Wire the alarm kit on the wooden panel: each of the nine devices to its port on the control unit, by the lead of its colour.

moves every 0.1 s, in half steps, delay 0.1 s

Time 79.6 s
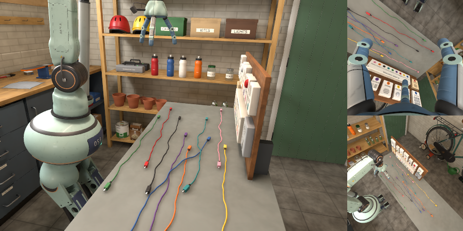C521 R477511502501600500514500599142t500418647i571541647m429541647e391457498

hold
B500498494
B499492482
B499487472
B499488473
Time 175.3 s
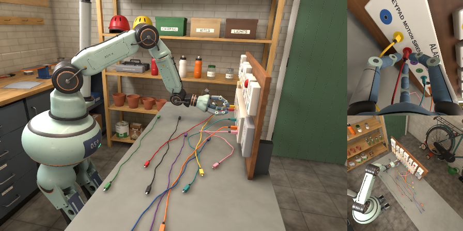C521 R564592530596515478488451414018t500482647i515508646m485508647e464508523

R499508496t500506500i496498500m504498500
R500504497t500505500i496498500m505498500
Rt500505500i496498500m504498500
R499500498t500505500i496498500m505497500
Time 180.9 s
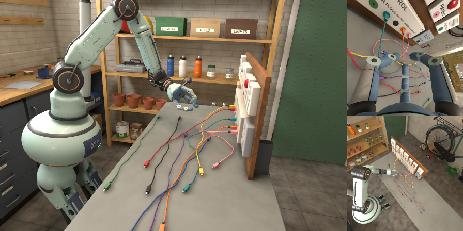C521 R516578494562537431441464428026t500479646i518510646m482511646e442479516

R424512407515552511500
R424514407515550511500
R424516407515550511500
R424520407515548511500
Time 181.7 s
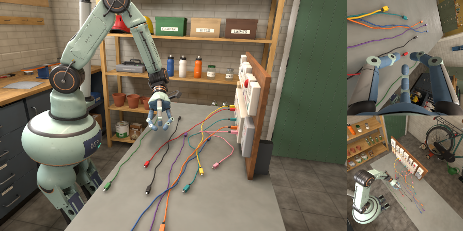C521 R482588454502559419411464471026t500479646i518510646m482511646e441475498

R459546448507524507500
R475550469505518504500
R491550487504514502500
R498544497504510502500
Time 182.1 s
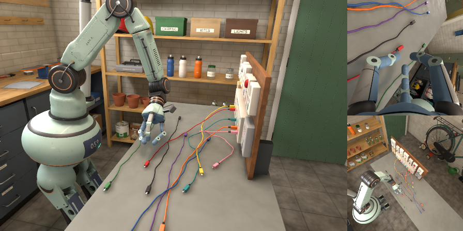C521 R476599446488562423409462483026t500479646i518510646m482511646e448481493

R499532498
R500516500
hold
hold
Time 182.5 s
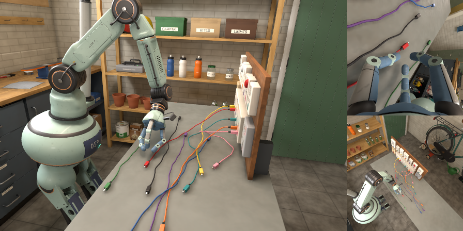C521 R476603446486563424409461484026t500479646i518510646m482511646e451484493

R500500500
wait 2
R501502492500502500500
R501502484
R503502476498504501500
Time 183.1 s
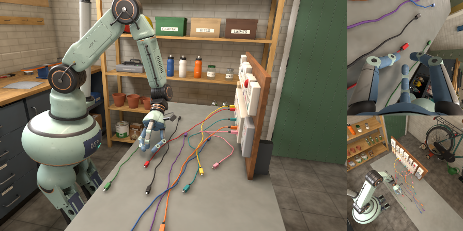C521 R476604444486563424409461485026t500479646i518510646m482511646e452485492

R502504469497508500500
R502508464497510500500
R503510463498508501500
R504514470498508501500
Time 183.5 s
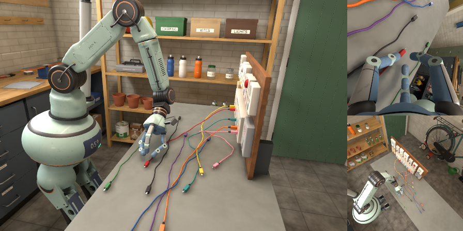C521 R477605437481562424408461491026t500479646i518510646m482511646e454487487

R502520482
R501518492500504500500
R500514497
R499508498
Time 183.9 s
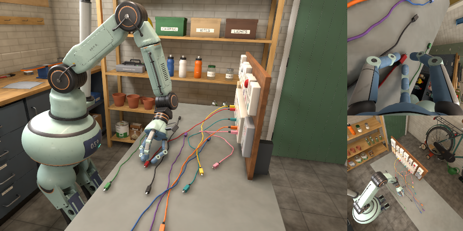C521 R477609434478562425408460495026t500479646i518510646m482511646e457491485

hold
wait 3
R499502498t500505500i496498500m504498500
R498504497
R498504497t500505500i496498500
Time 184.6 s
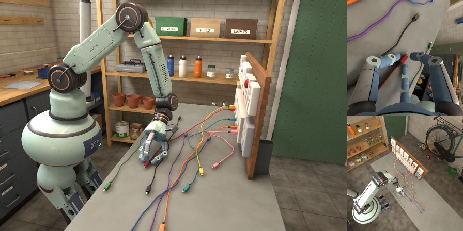C521 R477610434478562424408461495022t500481647i517509647m483510646e457491485

R498504497t500505500i496498500m504498500
Rt500505500i496498500m504498500
R498504501t500505500i496498500m504498500
Rt500499500i496497500m499500500
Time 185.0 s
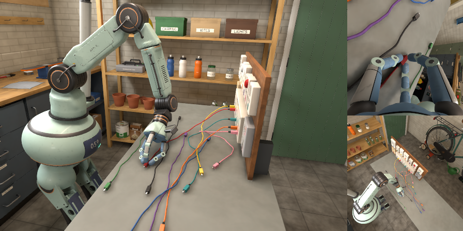C521 R476610434478562424408461495013t500487647i512507647m487509647e457492485

R500504500i496497500
Ri496497500
R500504500i495498500
Ri495498500
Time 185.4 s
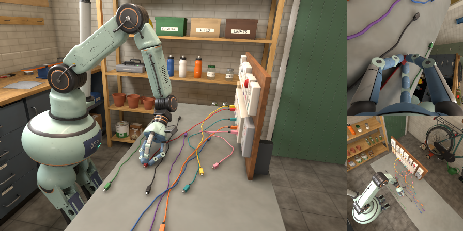C521 R476610434478561424408461495009t500488646i508504647m487510646e458492485

Rt500502499i496498497m503496498
R500504500500500500500t500505498i494496495m507494496
Rt500508496i491495492m510492494
Rt500507497i491495494
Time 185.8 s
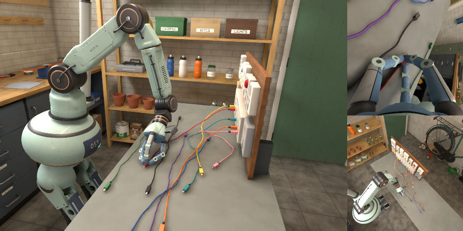C521 R476611434478561424408461495005t500489645i505503645m488509646e458492485

Rm509493495
Ri492495495
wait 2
R500486500
R501468502500498500500
R502450506500494500500t500506497i497498499m507493496
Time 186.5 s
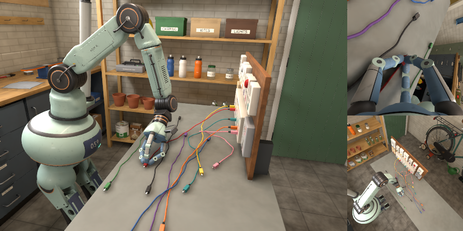C521 R476608434478561424408461495004t500489646i503501644m488509646e456490485

R508442514500492500500t500505497i500500501m505494497
R522446538500488500500
R535452563500482500500
R545460584500478500500
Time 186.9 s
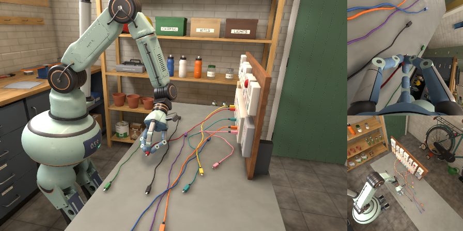C521 R480597440485561423409461487004t500488645i503502645m488509646e448481491

R550468592500476500500
R555472598500474500500m505493497
R553476599500472500500t500506497i499499499m506493496
R553482599500472500500t500507496i498498498m508492495
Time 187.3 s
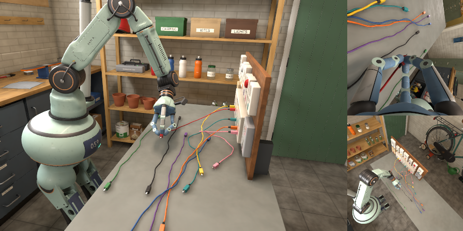C521 R491590460499561421413461470004t500488645i503502645m487508646e445479502

R555484598500470500500t500506497i499499499m507493496
R556486600501468502500t500507497m508492495
R553488599501468502500t500508496i497498498m509492494
R554490601500468500500i497498499
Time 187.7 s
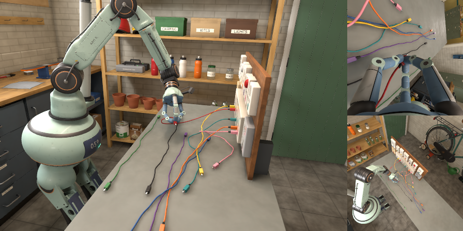C521 R503586483517561423422460451004t500488646i504501644m488508646e444479512

R555490598502468499500i498498499m508491495
R554490597502466499500
R552492598500466500500
R553494599500466500500
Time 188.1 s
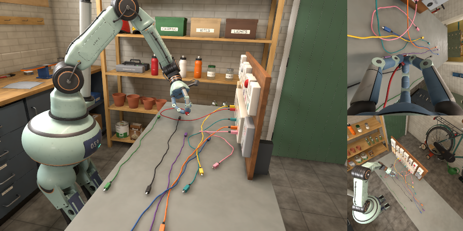C521 R516584505536561430437460433004t500488645i503501644m488508646e444481520

R556494600502466499500
R558492599502466499500
R557492597500466500500
R558494599500466500500
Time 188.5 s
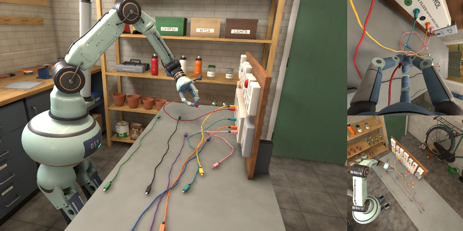C521 R528582528552561441456460420004t500488645i503501644m488508646e445485527

R558496596502468499500t499509495i499499499m508490494
R560496595502468499500
R560498595503468500500
R564498594500470500500
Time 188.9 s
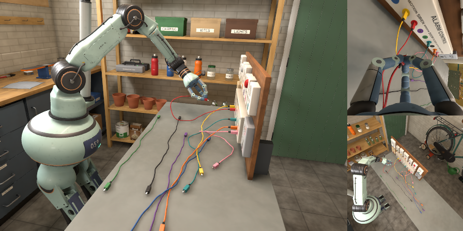C521 R541581550565561455476460411004t500488645i504501644m488508646e448492534

R566500593500470500500
R568502592502472499500
R570504585502474499500
R568510572502478499500
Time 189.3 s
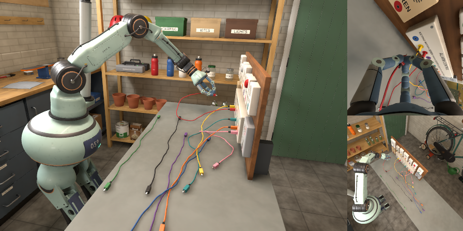C521 R556580571572562469495460408004t500488645i504501644m488508646e453503541

R567516556502480499500
R561522530502484499500
R556526510502488499500
R545524495
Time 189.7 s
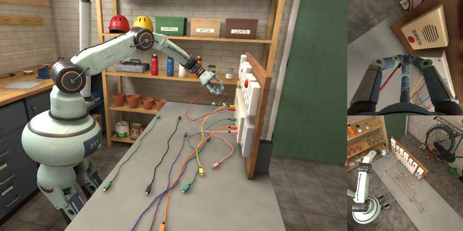C521 R569584582576562479507460408004t500488645i504501644m488508646e458517544

R533520491
R518512494500498500500t499507496i499500500m507491494
Rt499505498i500501501m506492496
Rt499506497
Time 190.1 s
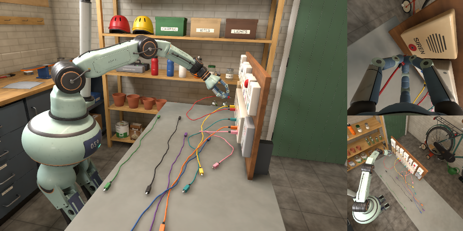C521 R575587581576562481509460409004t500488645i504501644m488508646e461522544

hold
Rm506493496
hold
hold
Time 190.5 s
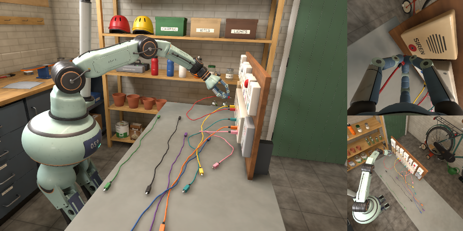C521 R575587581576562481509460409005t500488646i504502645m488508646e461522544

R510500497499498496500
R519502496499498491500
R524502495499498491500
R524502495498498494500
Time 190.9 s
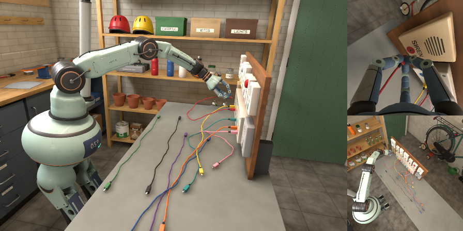C521 R578588580579558481508459409005t500488646i504502645m488508646e462524544

R517500496499500496500i500499499
R512500496
R510500497
R509500499
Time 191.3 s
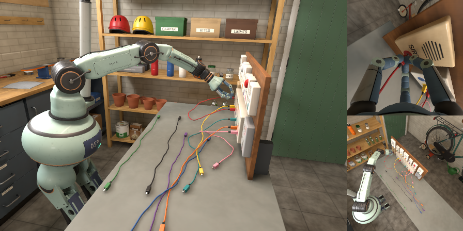C521 R581587579580556481507459409005t500488645i504502645m488508646e463528544

R506500498
Rt499508496i499498499m507492495
Rt499509496m508492495
Ri498498499m509491494
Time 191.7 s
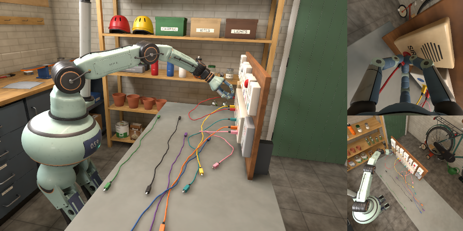C521 R582587579580556481507459409004t500488645i504502644m488508645e463528544

Rt499509496
Rt499511494i497497498m510490493
R508504497t499512494i495496497m512489492
R509506496t499512494
R511508495t499512494
R514508495t499512494
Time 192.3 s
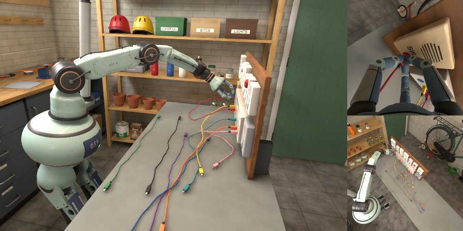C521 R582587579580556481507459409003t500488645i503501644m488507645e463529544

R514508495
R511508495t499512493i497496498
hold
hold
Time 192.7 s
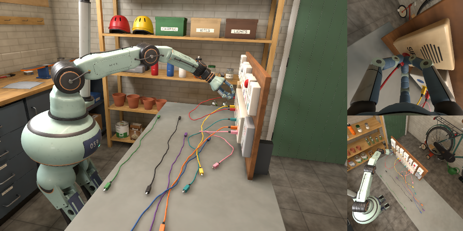C521 R583587579580556481507459409003t500488645i503501644m487507645e464530544

hold
R505510497497500492500t499506497i499498499m507495496
R499510498496500483500t500500501i499500500m501500500
R492512499494500475500t500498500i502501500m498501500
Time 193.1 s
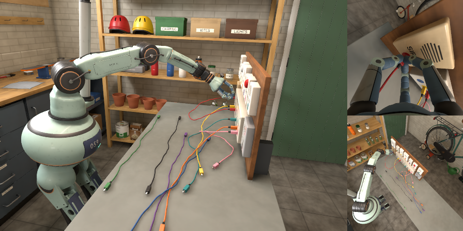C521 R582588579584551480505457410004t500487646i504501644m487507645e463529544

R487512499494498470500t500496500i503502500m496501500
R482512503492498469500
R476512505492500469500
R477512506492500469500m501499500
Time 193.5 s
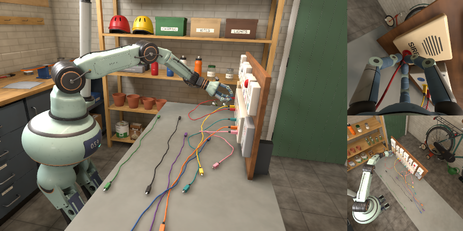C521 R579590579593530478495453412012t500484646i507503644m484508645e462528546

R482512506494498470500t500501500m503499500
R490508503496498481500
R496504501497500492500
hold
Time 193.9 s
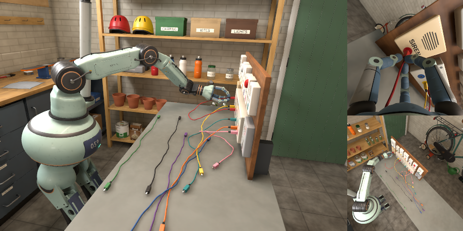C521 R577591580596515478489451414010t500484646i507503644m486507645e461532548

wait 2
R499502498t500503501i503503502m502499501
R500504497
R500504497t500503501i503503502m502499501
R500504497t500505500m504499500
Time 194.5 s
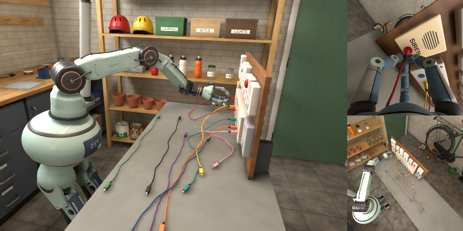C521 R577591579596515478488451414009t500487647i510505646m488506646e461532548

Rt500505500m504498500
Rt500505500m504498500
R500500500t500505500m504498500
Rt500501500m504498500
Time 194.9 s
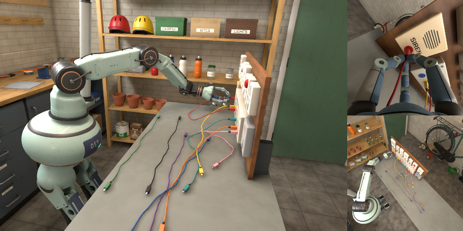C521 R577592579596515478488451414005t500491647i511507647m492505646e461532548

Rm504498500
Rt500502499m501499500
Rt500512494i487492493m512493492
Rt500520488i477487484m522488482
Rt500525484i472483478m527484476
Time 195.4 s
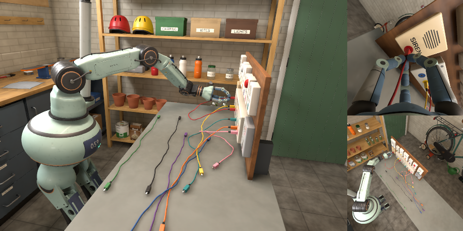C521 R577592579596515478488451414001t500493647i511507647m494504647e461532548

R503504500t500519488i478486483m522487482
R504504502i478487484
R508504501t500519488i476486483m523486482
R512502499t500521486i474484480m525485478
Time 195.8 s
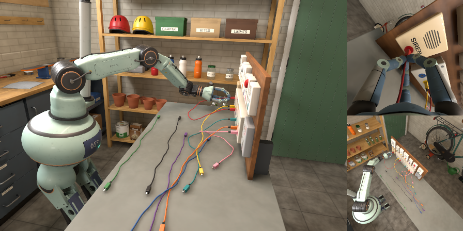C521 R577592580596515478488451414000t500495646i510506646m495504646e462534548

R514502495t500524484i471483477m528483475
R518504495t500525483i470482475m529483473
R520504493
R520504493
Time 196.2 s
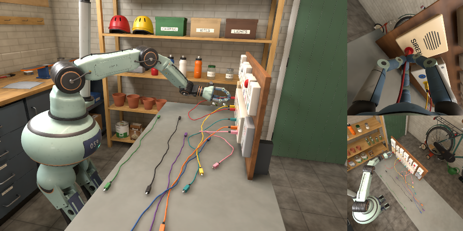C521 R578592580596515478488451414000t500495646i510506646m495503646e462535548

hold
hold
R514506495t500524483m528483474
R509506496t500515489i478487484m520488483
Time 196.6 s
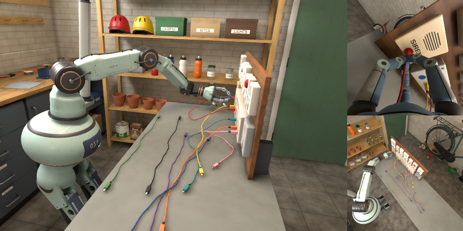C521 R578592580597514478488451414000t500495646i510506645m495503645e462535548

R508506497t500498497i494496495m502498495
R503504498t500486501i506504501m489506501
R497502500t500484501i508505502m486508502
R491496501t500485502i509506503m485509503
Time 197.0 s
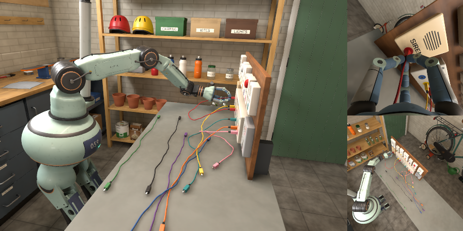C521 R578592579596515478488451414013t500484646i513507645m488506645e462534548

R485484503500498503500t500494501i508505503m493504502
R477474506t500499500i502502500
R470462506498496504500t500502500i499500500m501500500
R463454507496494508500
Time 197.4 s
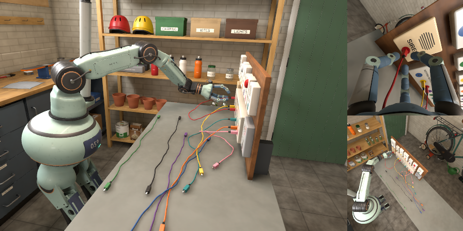C521 R573587580597517480491450414027t500478647i519511647m481511647e460525547

R459448497492490513500i499499500
R454448484489486520500
R457458460486484525500
R463472441485484528500
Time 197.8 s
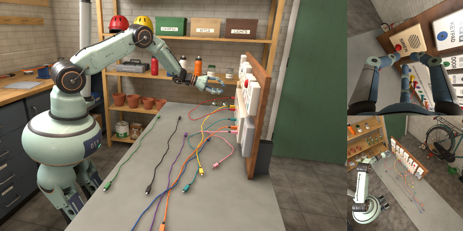C521 R563576577595528488507443418026t500480647i518510647m482511647e453504540

R467480430486484529500
R468484424485484530500
R467486418486482529500
R469488414488480528500
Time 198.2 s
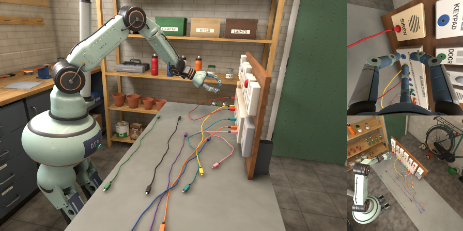C521 R556573561588547496530438428026t500480647i518510647m482511647e447487526

R470492413491478529500
R472494412492476527500
R471494408493474525500
R471494408495474523500
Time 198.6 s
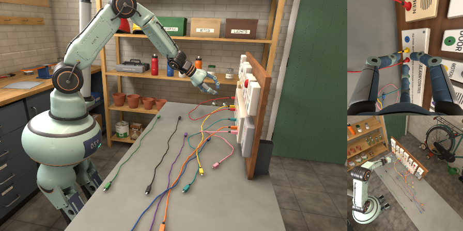C521 R549572542577563508554441440026t500480647i518510647m482511647e440476511

R480496431497482517500
R489500461500490510500
R493502476500492507500
R491502474499494506500
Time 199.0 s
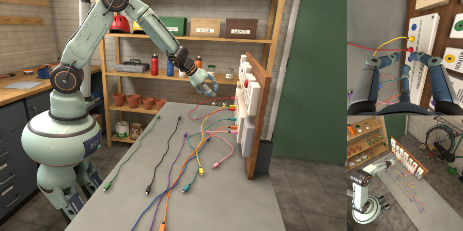C521 R546571531570570515566446447026t500480647i518510647m482511647e437473503

R489504471499494506500
R490502473501492504500
R494500475501492504500
R492500469502490503500
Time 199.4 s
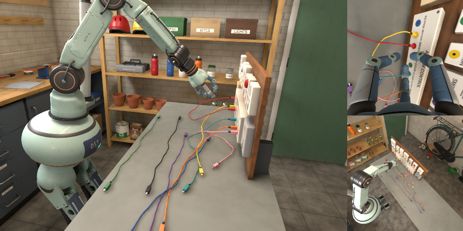C521 R544571525566572519570448451026t500480647i518510647m482511647e436472500

R481502442502484506500
R474500411504476509500
R470500396509472509500
R469504397510472507500
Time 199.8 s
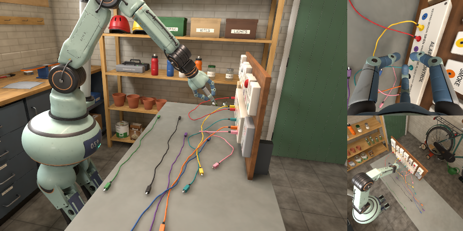C521 R539572508558575532580454462026t500480647i518510647m482511647e435471491

R470508399511474505500
R471512400511476502500
R470516399514478500500
R469522402516480498500
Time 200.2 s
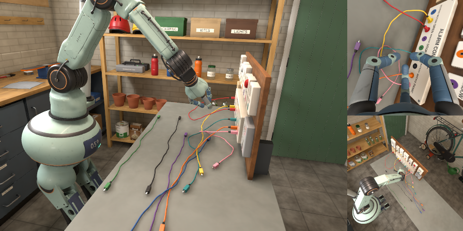C521 R532574486550572548587458474026t500480647i518510647m482511647e437475479

R473532414515484497500
R479540432515486497500
R487548458514488500500
R495552479513488501500
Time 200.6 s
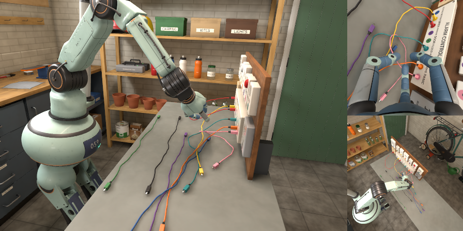C521 R527582471545565562589459479026t500480647i518510647m482511647e444484466

R500546493508492501500
R502534499506496501500
R500518503
R498506501501500502500
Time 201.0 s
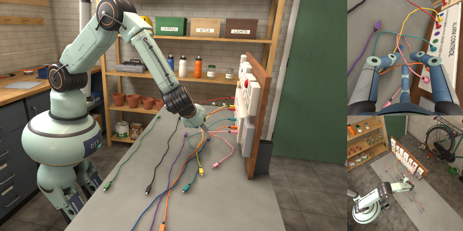C521 R527590471541562567590460481026t500480647i518510647m482511647e448491461

hold
hold
hold
R509500509
R516500518500498500500
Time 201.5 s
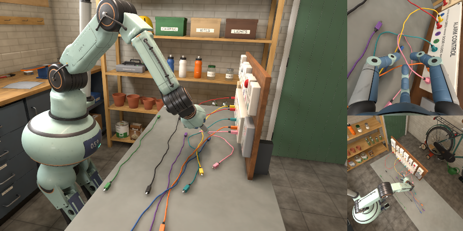C521 R527590471541562567590461481026t500480647i518510647m482511647e449491462

R523498525
R526498530500498500500
R533502540500496500500
R536508543499494498500
